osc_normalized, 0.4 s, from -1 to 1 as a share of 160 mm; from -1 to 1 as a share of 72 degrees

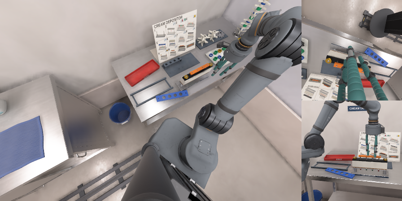R 585 90 209, 0 0 -100, -78 -62 0, 48. Base. Camera -15 202 765, 29 21 -93, 59 -81 0

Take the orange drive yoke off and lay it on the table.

[0.000, 0.000, 0.000, 0.000, 0.000, 0.000, 0.25, 0.405, -0.185, 0.150]
